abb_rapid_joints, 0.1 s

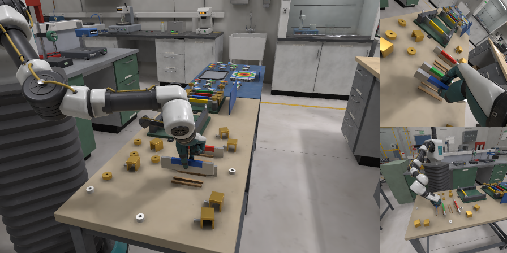R joints 13 56 67 88 -74 -69, 406 -547 925, 0 0 -100, 70 71 0, 5, tips 15 36 124, 23 56 126, 6 56 125, -10 41 57, -21 40 52. Torso joints 459. Base. Camera 90 -1167 1381, 42 80 -43, 88 -47 -1
MoveAbsJ [12.8,56.2,67.1,87.9,-74.2,-69.3], vmax, fine, tool0;
g_MoveTo 4.9;
Set_thumb [15.1,36.3,124.2];
Set_index [23.3,56.0,126.0];
Set_middle [6.0,56.2,125.4];
Set_ring [-9.7,40.9,57.4];
Set_little [-21.3,40.4,51.8];
Set_torso [459.0];
Set_base [0.0,0.0,0.0];

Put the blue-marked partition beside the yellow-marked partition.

MoveAbsJ [12.0,57.6,68.9,89.2,-74.3,-67.8], vmax, fine, tool0;
g_MoveTo 0.0;
Set_thumb [17.4,56.0,116.4];
Set_index [21.3,45.2,121.9];
Set_middle [5.8,47.4,120.7];
Set_ring [-10.5,41.6,56.8];
Set_little [-20.9,40.2,51.8];
Set_base [0.0,0.2,0.0];
